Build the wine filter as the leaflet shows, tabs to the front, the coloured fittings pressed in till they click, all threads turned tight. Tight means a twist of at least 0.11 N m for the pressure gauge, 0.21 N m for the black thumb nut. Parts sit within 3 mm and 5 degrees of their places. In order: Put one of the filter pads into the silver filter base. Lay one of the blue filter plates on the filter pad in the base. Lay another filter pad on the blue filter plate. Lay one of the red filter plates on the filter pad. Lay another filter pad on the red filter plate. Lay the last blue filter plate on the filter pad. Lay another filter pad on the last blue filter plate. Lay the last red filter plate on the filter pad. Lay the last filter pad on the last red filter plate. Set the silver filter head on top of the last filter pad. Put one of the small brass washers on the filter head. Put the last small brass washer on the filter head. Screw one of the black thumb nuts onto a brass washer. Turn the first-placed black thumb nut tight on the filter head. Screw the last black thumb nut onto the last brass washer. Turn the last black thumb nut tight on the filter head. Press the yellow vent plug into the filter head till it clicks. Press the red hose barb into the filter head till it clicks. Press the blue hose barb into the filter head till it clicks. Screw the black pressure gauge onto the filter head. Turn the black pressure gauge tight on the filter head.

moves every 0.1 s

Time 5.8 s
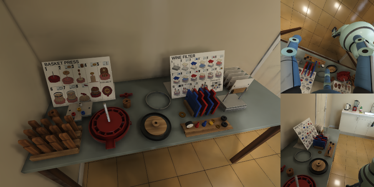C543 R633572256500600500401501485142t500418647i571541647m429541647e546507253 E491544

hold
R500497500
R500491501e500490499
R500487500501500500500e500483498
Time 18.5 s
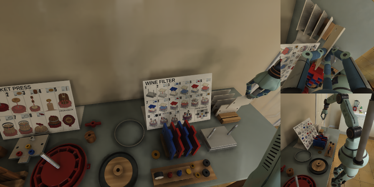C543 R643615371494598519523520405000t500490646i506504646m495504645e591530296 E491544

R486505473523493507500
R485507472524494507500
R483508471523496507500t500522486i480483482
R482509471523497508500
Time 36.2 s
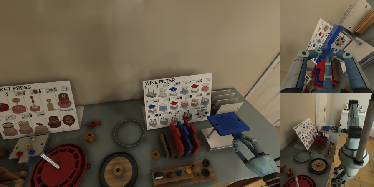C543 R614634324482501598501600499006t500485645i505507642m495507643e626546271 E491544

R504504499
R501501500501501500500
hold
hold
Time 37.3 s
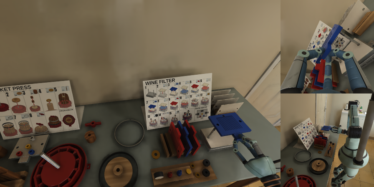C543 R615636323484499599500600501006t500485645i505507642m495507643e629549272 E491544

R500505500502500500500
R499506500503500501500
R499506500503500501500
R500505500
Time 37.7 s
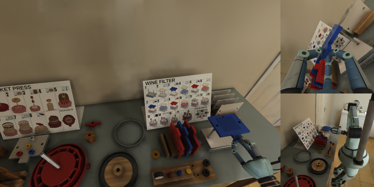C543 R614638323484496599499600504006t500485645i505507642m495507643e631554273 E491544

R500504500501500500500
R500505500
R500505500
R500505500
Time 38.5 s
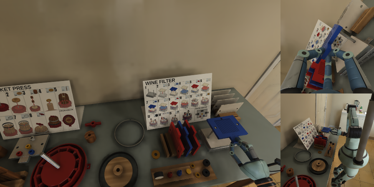C543 R614643323484495599499600505006t500485645i505507642m495507643e634560274 E491544

R500505500
R500505500
R500505500
R500505500
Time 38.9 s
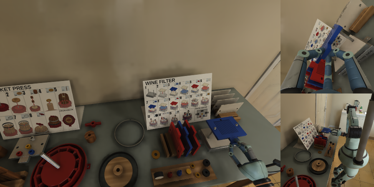C543 R615645323484495599499600505006t500485645i505507642m495507643e635562274 E491544

R500505500
hold
R500501500
hold
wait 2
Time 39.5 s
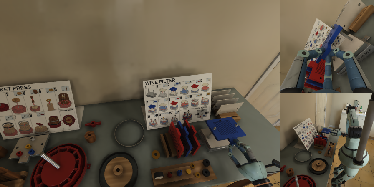C543 R615646324484495599499600505006t500485645i505507642m495507643e636564274 E491544

R500502500
R500506500500500500500
R500511500498500500500
R500516500497500500500
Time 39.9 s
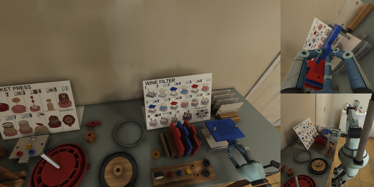C543 R615650324484497599499600503006t500485645i505507642m495507643e637566275 E491544

R500520500496500499500
R500522500496500499500
R500519500496501499500
R500514500497501500500
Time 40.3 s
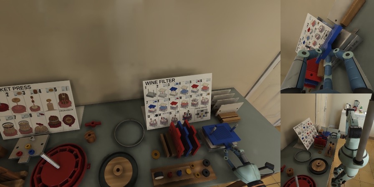C543 R614659324484503599500600497006t500485645i505507642m495507643e638571275 E491544

R500508500498500500500
hold
hold
R500500500
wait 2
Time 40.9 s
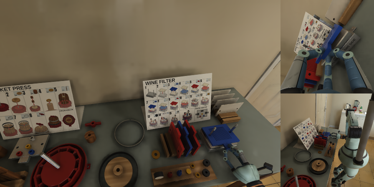C543 R615660324484505599500600495006t500485645i505507642m495507643e639572276 E491544

Rt500522487i480485483m521485482
Rt500508496i493495495m508494495
Rt500499500i501500500m499500500
Rt500497500i503501500m497501500
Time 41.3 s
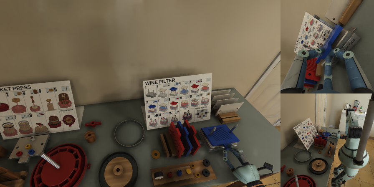C543 R615660324484505599500600495008t500484646i506508643m494508643e639572276 E491544

Rt500496500i504502500m496502500
hold
hold
Rt500501499i501501500
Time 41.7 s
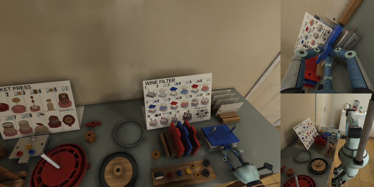C543 R615660324484505599500600495015t500480645i510510642m491510643e639573276 E491544

hold
Rt500501500m499500500
hold
Rm499500500
hold
R500500499
R501500497
R501499494
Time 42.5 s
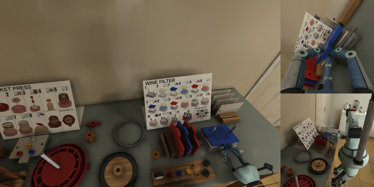C543 R615660323484505599500600495016t500481645i510510642m490510643e639573275 E491544

R502499489m500499500
R502498484t500501500i499499500m502498500
R503494480
R504489480i501499501m499500500
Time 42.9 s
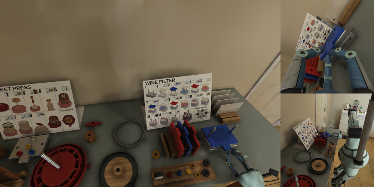C543 R616659317484505599500600495014t500482645i509510642m491509643e641571267 E491544

R505487484498499500500t500499501i505500503m495501502
R508486491496498500500t500498501i506501503m493501502
R513484500492496500500t500498501i506501503m494501503
R518483507488494500500i504501502m496501502
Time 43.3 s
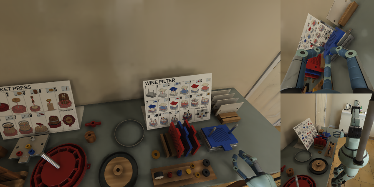C543 R619653312481511598500599489021t500480646i515510646m485510645e638560261 E491544

R526481517482492499500t500499500i503500501m497501501
R532480526476490499500t500499500m498500500
R534480536472490499500
R533481543471492498500i501500500
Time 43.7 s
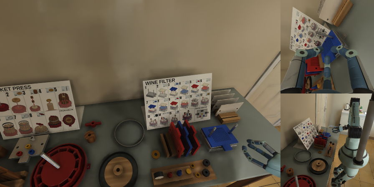C543 R632646323468542585505590457025t500479646i517510647m482510646e621538269 E491544

R530483548471494497500
R524486550472496497500
R519487551473498495500
R515489553474500493500
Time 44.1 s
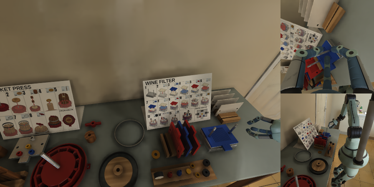C543 R643640344466575557515564425026t500479646i518510647m482510646e608532282 E491544

R510490553476501492500
R505490555476502491500
R500491553476503489500
R498491552477504487500
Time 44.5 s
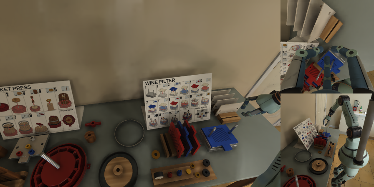C543 R646636366478594526520531407026t500479646i518510647m482510646e602538297 E491544

R497491546481505486500
R496493539485505487500
R497495527489504490500
R498497518493503493500
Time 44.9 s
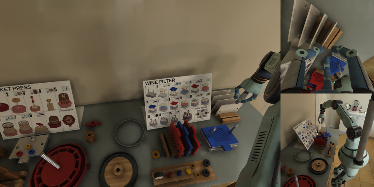C543 R645633383496600503517504401026t500479646i518510647m482510646e597551312 E491544

R499498510496501496500
R499500505499500498500
hold
R500500500500500500500
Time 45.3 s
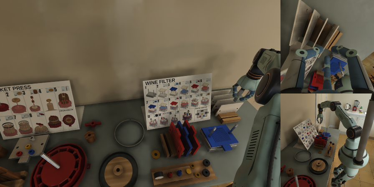C543 R644633386500600500516500401026t500479646i518510647m482510646e596554314 E491544

hold
R500500500
hold
hold
R500504500
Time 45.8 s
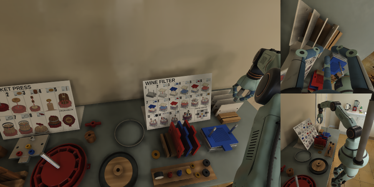C543 R644633386500600500516500401026t500479646i518510647m482510646e597554315 E491544

R500508500
R500515500
R499520500
R499519500
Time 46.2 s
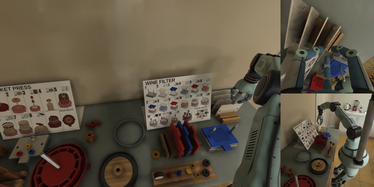C543 R644640386500600500516500401026t500479646i518510647m482510646e597556315 E491544

R500515500
R500513500
R500513499
R500512500
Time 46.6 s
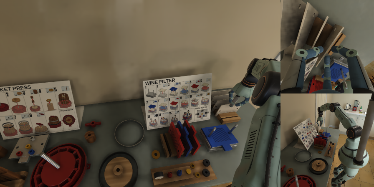C543 R644645385500600500516500401026t500479646i518510647m482510646e597557316 E491544

R500509500
R500505500
R500502500
hold
Rt500505500i496498500m504498500
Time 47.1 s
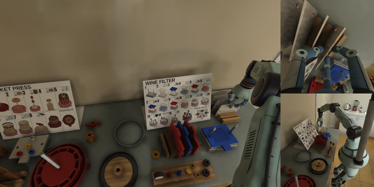C543 R644647386500600500516500401026t500479646i518510647m482510646e598558317 E491544

hold
Rt500505500i496498500m504498500
Rt500505500i495497500m504498500
Rt500505500m504498500
